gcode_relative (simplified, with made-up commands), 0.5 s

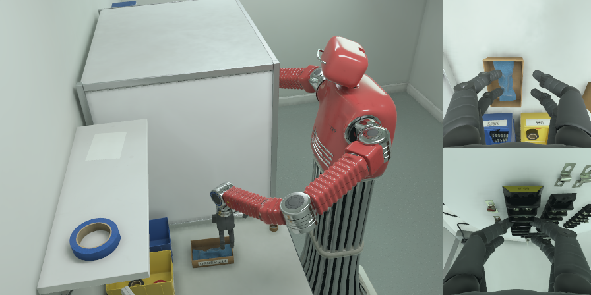R 487 -525 93, 23 -57 -79, 93 38 0, 26, tips 19 -13 147, 18 29 147, -18 33 147, -18 -33 146. L 527 166 118, 0 0 -100, 6 100 0, 51, tips 19 33 147, 18 -34 146, -18 -34 147, -18 34 147. Camera 648 1299 1365, -9 -81 -58, -99 15 -5

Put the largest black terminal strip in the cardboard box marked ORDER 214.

T1 G91 G1 X-3.9 Y9.8 Z50.5 A0.0 B0.0 C0.0 S11.3
T2 G91 G1 X-0.6 Y0.0 Z-0.1 A0.0 B0.0 C0.0 S51.5
